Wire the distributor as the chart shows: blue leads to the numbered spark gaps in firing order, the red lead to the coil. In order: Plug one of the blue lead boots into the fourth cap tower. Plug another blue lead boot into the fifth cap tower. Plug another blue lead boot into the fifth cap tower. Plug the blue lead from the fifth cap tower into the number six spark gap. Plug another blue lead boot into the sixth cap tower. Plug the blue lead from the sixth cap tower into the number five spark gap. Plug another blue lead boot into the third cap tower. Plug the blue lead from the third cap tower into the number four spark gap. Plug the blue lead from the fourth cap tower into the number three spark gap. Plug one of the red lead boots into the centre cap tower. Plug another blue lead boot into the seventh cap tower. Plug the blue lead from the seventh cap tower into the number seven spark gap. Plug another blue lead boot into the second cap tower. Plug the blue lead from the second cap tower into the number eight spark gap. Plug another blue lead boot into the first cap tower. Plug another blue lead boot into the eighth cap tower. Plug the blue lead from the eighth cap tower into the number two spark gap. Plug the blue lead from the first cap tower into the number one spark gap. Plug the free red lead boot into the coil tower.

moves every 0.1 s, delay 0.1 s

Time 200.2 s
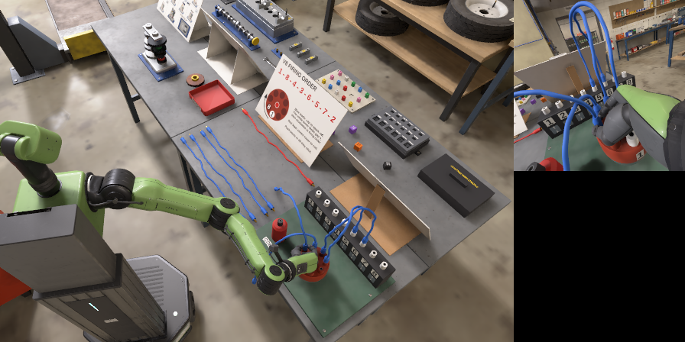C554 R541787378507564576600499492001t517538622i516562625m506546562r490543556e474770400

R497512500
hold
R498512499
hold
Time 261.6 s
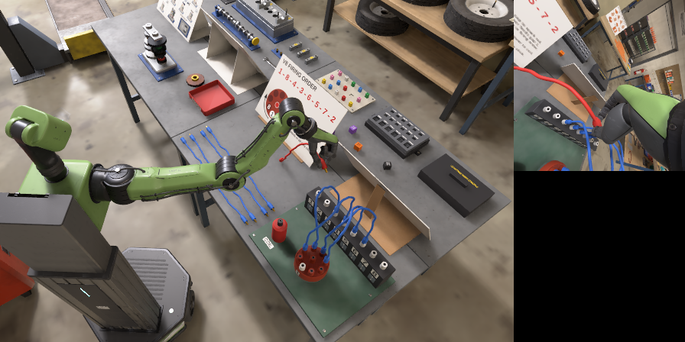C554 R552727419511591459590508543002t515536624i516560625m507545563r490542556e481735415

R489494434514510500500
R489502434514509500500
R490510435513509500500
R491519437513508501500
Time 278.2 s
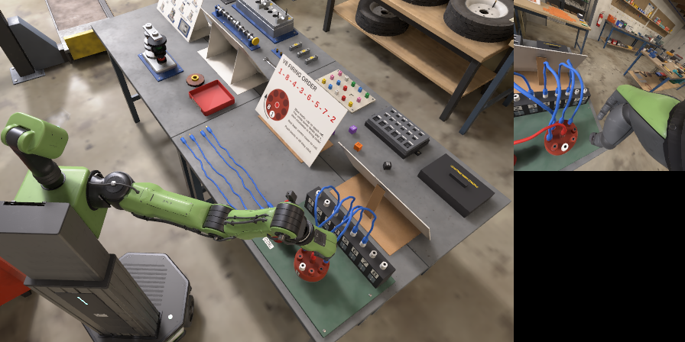C554 R542738353495599513598508482017t515525624i515570625m507544574r490541566e476739373

B437499509
B437499510
B442499508
B449500506
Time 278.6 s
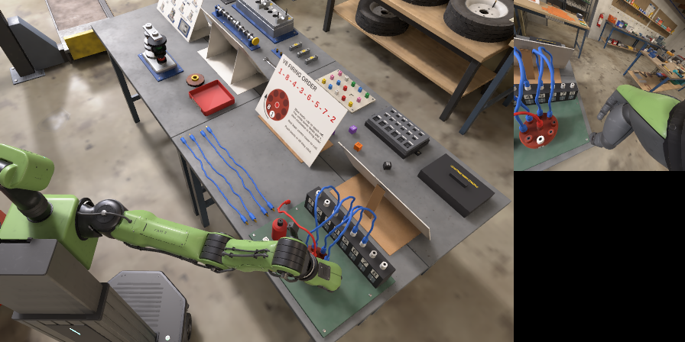C554 R543738329494599513599508485017t515525624i515570625m507544574r490541566e476739346

B460500504
B473500503
B487500503
B490500508
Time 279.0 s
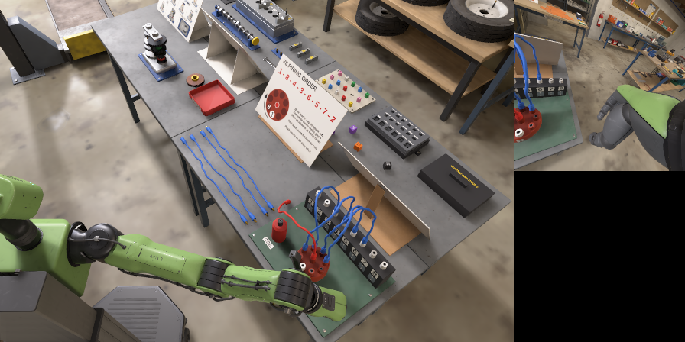C554 R543738316494599513599508486017t515525624i515570625m507544574r490541566e476739335

B482500521
B467499538
R500500496 B454498552
R500500497500499500500 B444497562
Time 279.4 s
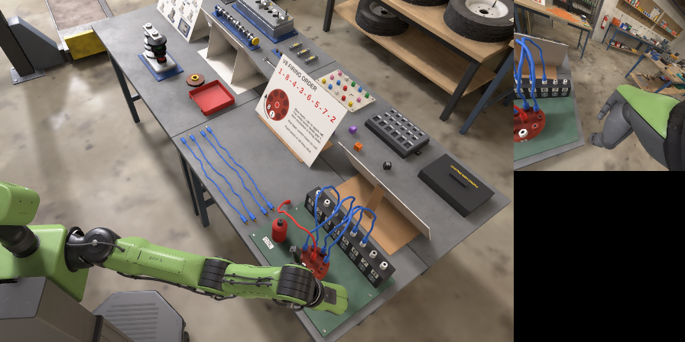C554 R544738321493599512599508492017t515525624i515570625m507544574r490541566e476739334

R500500501 B439496568
B439496568
B442496563
B449497555
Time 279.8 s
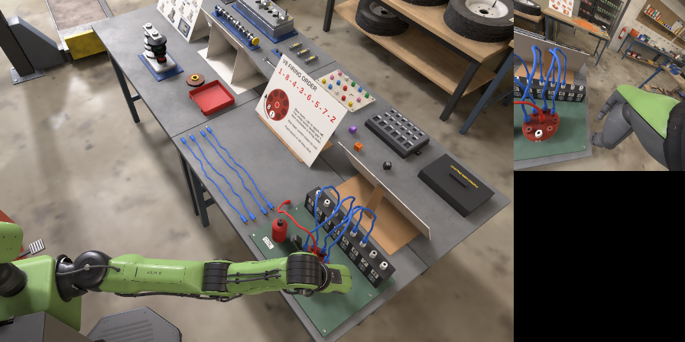C554 R547738335491599511599508514017t515525624i515570625m507544574r490541566e478739334

B461498542
R499500501 B475499526
R499500501 B490499510
R499500500
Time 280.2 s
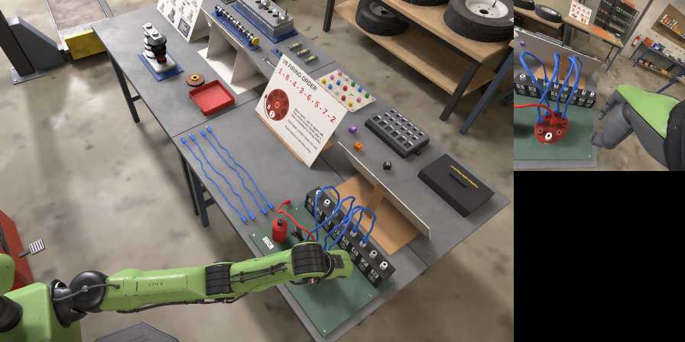C554 R548738341490599510597508524017t515525624i515570625m507544574r490541566e479739333

hold
hold
hold
R499494516495498500500 B500500500
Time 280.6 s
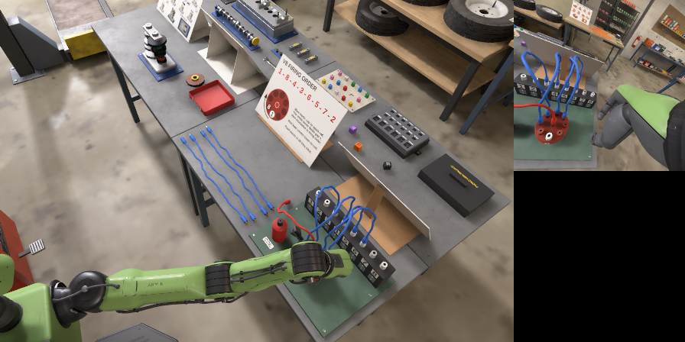C554 R548738341490599510597508524017t515525624i515570625m507544574r490541566e479740333

R496489535489496500500
R491487555484495499500
R487490564483494498500
R484496569482493497500
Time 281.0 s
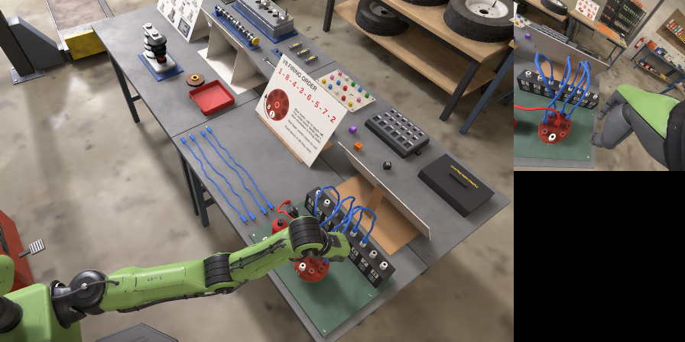C554 R547735353490599496596511527017t515525624i515570625m507544574r490541566e478735339

R481502570482493496500
R479510569483493496500
R477517566485493496500
R475525563486494496500
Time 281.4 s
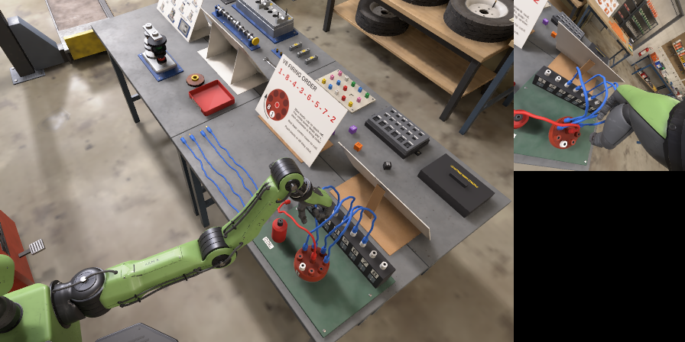C554 R539735381497595469593514534017t515525624i515570625m507544574r490541566e474733355

R474531559486495495500
R474538555486496494500i500499500
R474543550488496493500
R474548545490495493500
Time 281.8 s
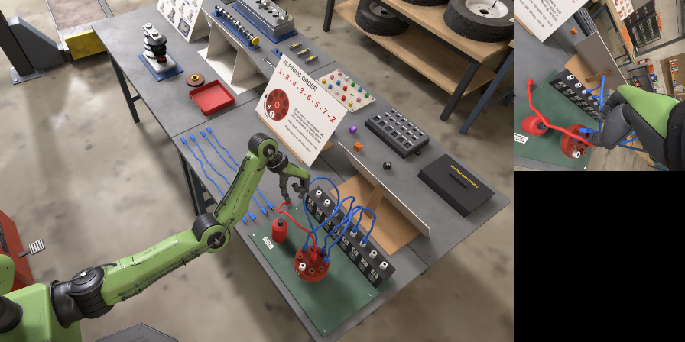C554 R528750407508585448592514538016t515525624i515569625m507544574r490541566e466743372

R474551541491495492500
R474554537493494492500
R475556533495493492500
R474560529497492492500
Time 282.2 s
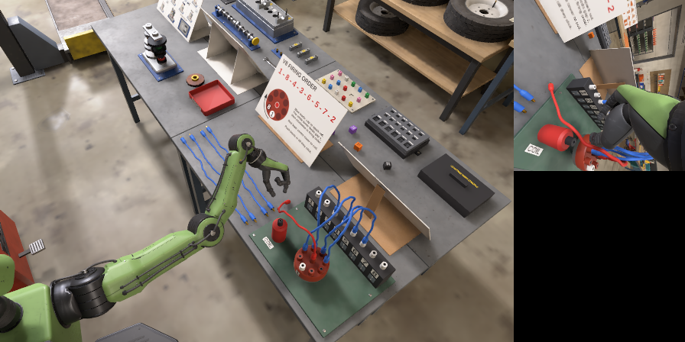C554 R519769422520577439590510542016t515525624i515569625m507544574r490541566e462753376

R475560524498491493500
R478559518499491494500
R482556511500492495500
R492547501499495496500
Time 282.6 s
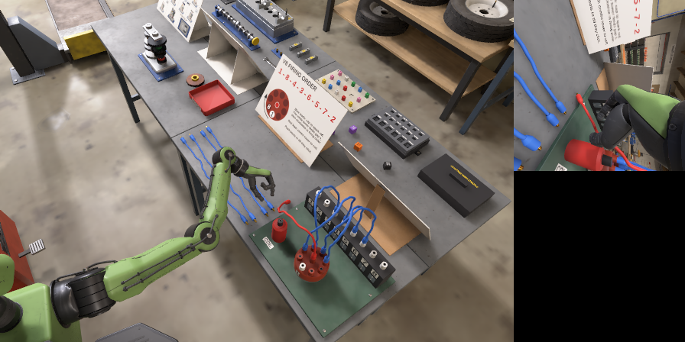C554 R509794432536571440585502553016t515525624i515569625m507544574r490541566e458768376

R501535494498499498500
R504519495
hold
hold
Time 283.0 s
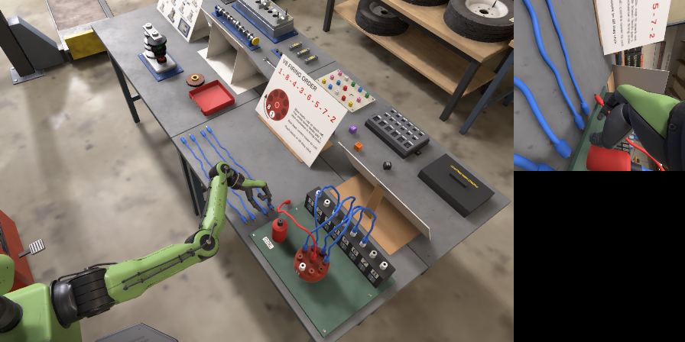C554 R508809431540569440583500556016t515525624i515569625m507544574r490541566e457775373

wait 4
R500499500
hold
hold
hold
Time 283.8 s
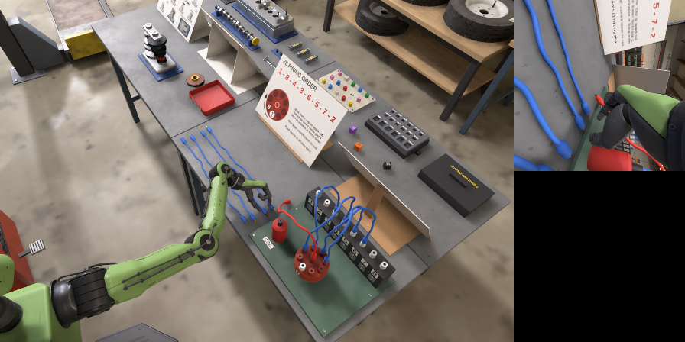C554 R508809431540569440583500556016t515525624i515569625m507544574r490541566e457775374

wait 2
R498505499
R497511499
R496517499501500500500
R497519499502501501500
R498517500
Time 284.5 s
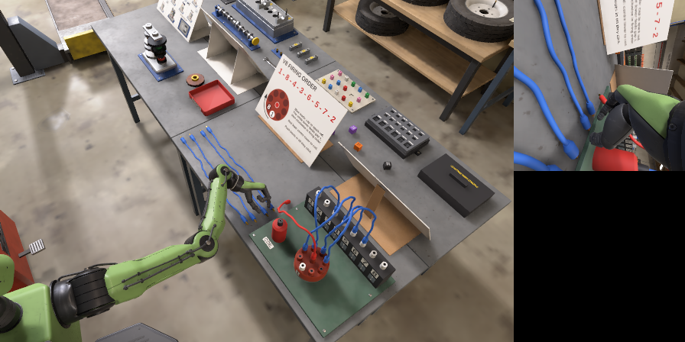C554 R507813431540569440583500556016t515525624i515569625m507544574r490541566e456776373

R500513501501500501500i500499500
R502507502501500501500t501505499i501495499m500500499
R503502502501500501500t500500501i500499500m499500500
R503502502501500501500t500500501
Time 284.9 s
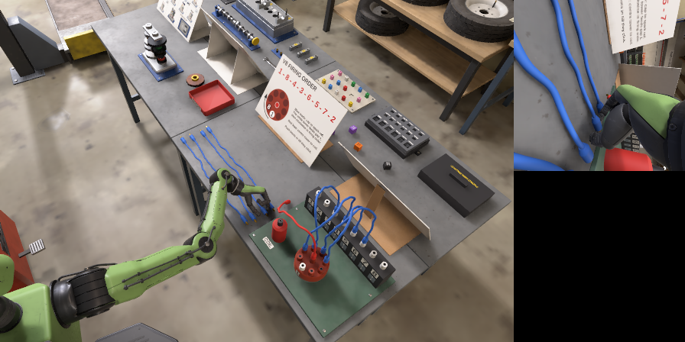C554 R507818431539571442583500555014t515526624i515566625m507544574r490541566e455778373

Ri500504501m500500501
hold
Rt500506499i500498500
Rt500508499i501496500
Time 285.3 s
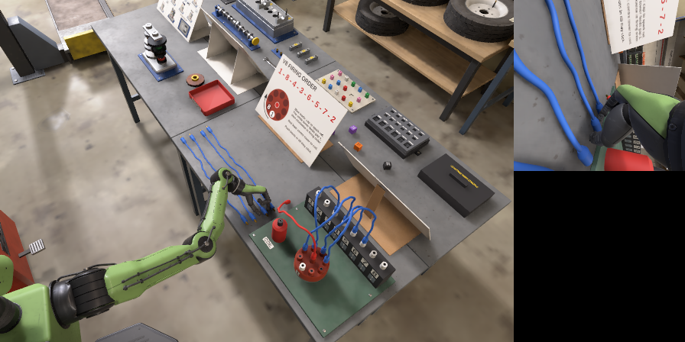C554 R508818432538572442584499555014t515526625i515566625m506544574r490541566e455778373

hold
Rt500504500i500497500
Rt501505499i501495499
Rt502521492i503480492m500500497r500500498
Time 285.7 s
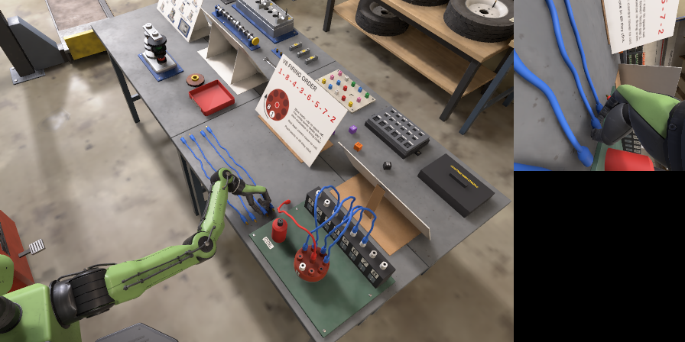C554 R508818432538572442583499555005t515532624i515562625m507544574r490541566e455778373

Rt505535483i507468483r500500497
Rt506538479i508464479m500500497
Rt506538479i508463478m500500497r500500497
Rm500500497r500500497
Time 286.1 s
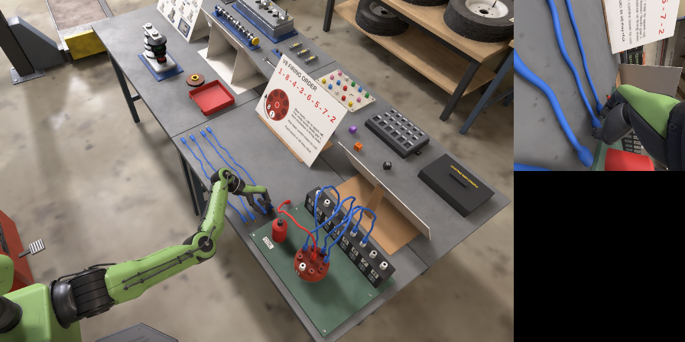C554 R508818432538572442583500555001t515535623i516560625m507544571r490541563e455778373

Rm500500497
Rm500500497r500501497
hold
R500498500m500500497r500501497
R500486501498499500500
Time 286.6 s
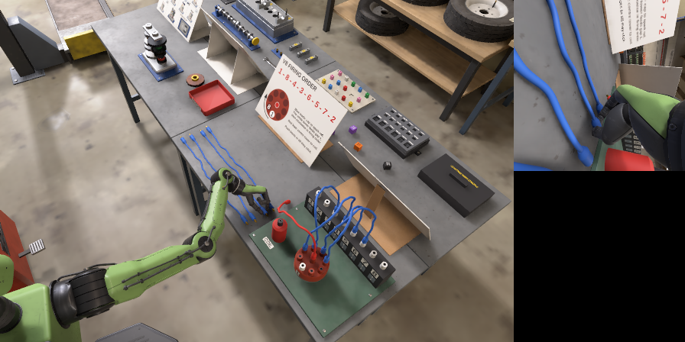C554 R508818432538572442583500555001t515536623i516560625m507544567r490541559e455778373

R500470502497498499500t505534482i507465480m500500497r500501498
R497453504495496500500t504527488i505471486m500500497r500501498
R495443507495495502500t503519492i503479491
R495438508497495504500t503516494i502482493m500501498r500501499
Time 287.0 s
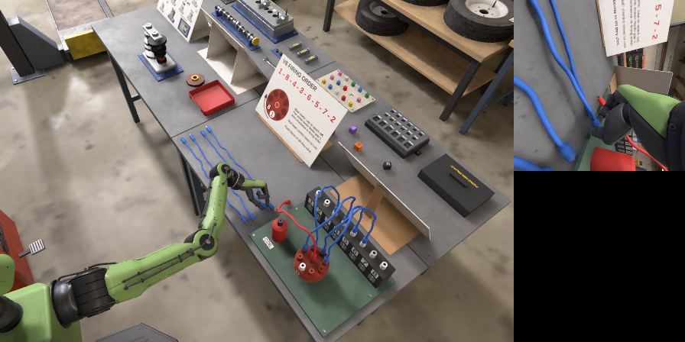C554 R507807433540569440582502558002t515536623i516560625m507544564r490543556e456774374

R497437507500496505500
R499436505504498506500
R501435501507500508500
R502435497510500510500
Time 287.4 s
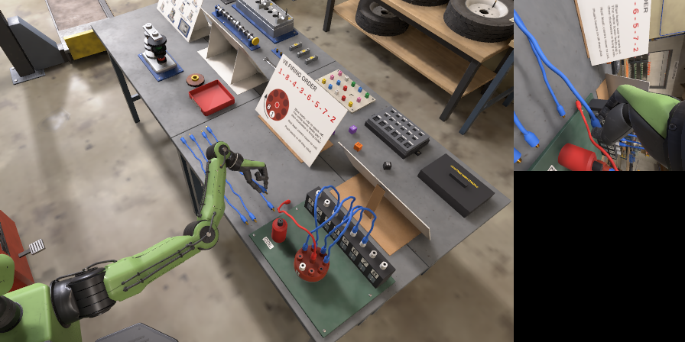C554 R506778436538573444578508562003t516534624i516560625m507545562r490543555e457761380

R505436492511500511500
R511438484512500514500t503522492i504479491m500500501r500500501
R516443474513501516500t503521492i504480492
R523452464513501517500t502522492i504479491
